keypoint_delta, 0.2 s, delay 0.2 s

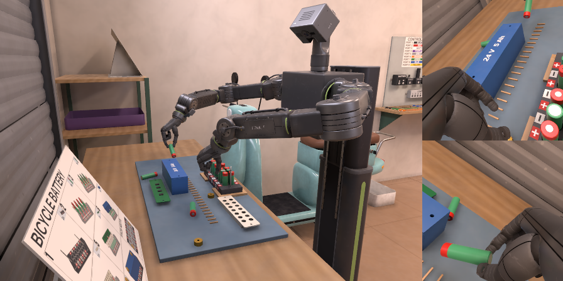R -176 354 1257, 8 97 -22, -93 -1 -36, 6, tips 13 26 104, 13 51 105, 6 38 53, -8 35 47, -18 35 43. L -1 360 957, 15 95 27, 94 -5 -35, 13, tips 12 -21 104, 13 -57 106, 5 -36 61, -8 -34 53, -18 -33 47. Base. Camera 461, 0 26 97, 100 1 0

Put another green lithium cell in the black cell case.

R558462439469506556491506545t502517495i503482493m500500500r499501499l500499501 L466520507490503392477507376t501500500i500500500m500500501r500500502l500500502 B500500500
